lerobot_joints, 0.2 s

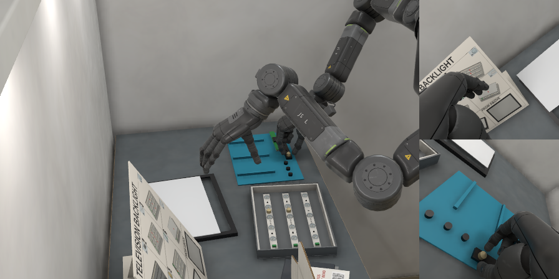R joints 35 82 -85 116 -4 -34 92, 337 -378 826, 8 0 -100, 100 0 8, 8, tips 15 30 125, 15 64 125, 7 44 74, -10 41 65, -21 39 60. L joints 58 15 -47 94 26 -97 47, 553 63 1053, 0 0 -100, -100 0 0, 96, tips 15 12 123, 21 -106 124, 4 -106 125, -13 -107 122, -28 -104 102. Torso joints 382. Base. Camera 685 1439 1827, -5 -89 -46, -99 9 -5
{"right_j1.pos": 35.2, "right_j2.pos": 82.4, "right_j3.pos": -85.4, "right_j4.pos": 116.5, "right_j5.pos": -3.6, "right_j6.pos": -34.0, "right_j7.pos": 92.3, "right_grip.pos": 8, "right_thumb_x.pos": 14.8, "right_thumb_y.pos": 30.5, "right_thumb_z.pos": 124.6, "right_index_x.pos": 15.2, "right_index_y.pos": 63.5, "right_index_z.pos": 125.3, "right_middle_x.pos": 6.6, "right_middle_y.pos": 43.6, "right_middle_z.pos": 73.6, "right_ring_x.pos": -9.7, "right_ring_y.pos": 41.3, "right_ring_z.pos": 65.0, "right_little_x.pos": -21.4, "right_little_y.pos": 39.0, "right_little_z.pos": 59.6, "left_j1.pos": 58.1, "left_j2.pos": 15.1, "left_j3.pos": -47.2, "left_j4.pos": 93.6, "left_j5.pos": 25.6, "left_j6.pos": -97.0, "left_j7.pos": 46.8, "left_grip.pos": 100, "left_thumb_x.pos": 15.1, "left_thumb_y.pos": 12.0, "left_thumb_z.pos": 123.1, "left_index_x.pos": 21.1, "left_index_y.pos": -105.6, "left_index_z.pos": 124.2, "left_middle_x.pos": 4.0, "left_middle_y.pos": -106.2, "left_middle_z.pos": 125.3, "left_ring_x.pos": -12.5, "left_ring_y.pos": -106.9, "left_ring_z.pos": 121.5, "left_little_x.pos": -28.1, "left_little_y.pos": -104.4, "left_little_z.pos": 102.2, "t1.pos": 382.2, "forward.pos": 0.0, "left.pos": 0.0, "turn_left.pos": 0.0}

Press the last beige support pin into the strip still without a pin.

{"right_j1.pos": 35.8, "right_j2.pos": 82.2, "right_j3.pos": -85.5, "right_j4.pos": 116.4, "right_j5.pos": -1.9, "right_j6.pos": -34.0, "right_j7.pos": 90.2, "right_grip.pos": 8, "right_thumb_x.pos": 14.9, "right_thumb_y.pos": 30.2, "right_thumb_z.pos": 124.7, "right_index_x.pos": 15.1, "right_index_y.pos": 63.4, "right_index_z.pos": 125.2, "right_middle_x.pos": 6.5, "right_middle_y.pos": 43.8, "right_middle_z.pos": 74.0, "right_ring_x.pos": -9.7, "right_ring_y.pos": 40.3, "right_ring_z.pos": 65.5, "right_little_x.pos": -21.1, "right_little_y.pos": 39.2, "right_little_z.pos": 59.3, "left_j1.pos": 58.1, "left_j2.pos": 15.1, "left_j3.pos": -47.2, "left_j4.pos": 93.6, "left_j5.pos": 25.6, "left_j6.pos": -97.0, "left_j7.pos": 46.8, "left_grip.pos": 100, "left_thumb_x.pos": 15.0, "left_thumb_y.pos": 12.0, "left_thumb_z.pos": 123.1, "left_index_x.pos": 21.1, "left_index_y.pos": -105.6, "left_index_z.pos": 124.2, "left_middle_x.pos": 4.0, "left_middle_y.pos": -106.2, "left_middle_z.pos": 125.3, "left_ring_x.pos": -12.6, "left_ring_y.pos": -106.9, "left_ring_z.pos": 121.5, "left_little_x.pos": -28.2, "left_little_y.pos": -104.3, "left_little_z.pos": 102.2, "t1.pos": 382.2, "forward.pos": 0.0, "left.pos": 0.0, "turn_left.pos": 0.0}
